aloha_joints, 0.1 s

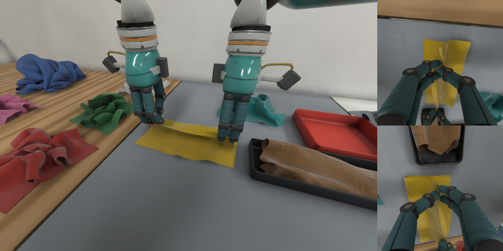R joints 77 42 -70 99 -93 87 88, 407 -82 62, -15 4 -99, -94 29 16, 0, tips 0 -9 146, 12 4 148, -12 6 148. L joints 89 43 -85 98 -96 73 58, 459 76 67, 6 -2 -100, 96 -28 6, 0, tips 0 2 146, 12 -7 148, -12 -1 146. Torso joints 481. Base. Head 0 38. Camera 194 0 248, 79 0 -62, 0 -100 0
[1.555, 0.752, -1.492, 1.704, -1.677, 1.280, 1.006, 0.00, 0.000, 0.002, 0.146, 0.012, -0.007, 0.148, -0.012, -0.001, 0.146, 1.337, 0.738, -1.228, 1.719, -1.630, 1.516, 1.528, 0.00, 0.000, -0.009, 0.146, 0.012, 0.004, 0.148, -0.012, 0.006, 0.148, 0.481, 0.000, 0.000, 0.000, 0.001, 0.663]

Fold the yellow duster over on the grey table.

[1.553, 0.754, -1.494, 1.709, -1.684, 1.278, 1.011, 0.00, 0.000, -0.011, 0.139, 0.012, 0.006, 0.142, -0.012, 0.007, 0.142, 1.335, 0.736, -1.228, 1.714, -1.628, 1.517, 1.524, 0.00, 0.000, 0.007, 0.138, 0.012, -0.010, 0.141, -0.012, -0.008, 0.141, 0.481, 0.000, 0.000, 0.000, 0.001, 0.663]
